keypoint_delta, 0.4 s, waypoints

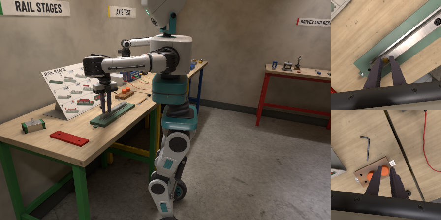R -279 466 1727, 0 100 0, 83 0 56, 22. L -318 530 1233, 0 100 0, 78 0 62, 22. Base. Camera 588, 2 38 92, 100 -5 0

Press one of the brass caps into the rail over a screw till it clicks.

R500500500500500500500500500 L500495500483500486517500514 B500500500
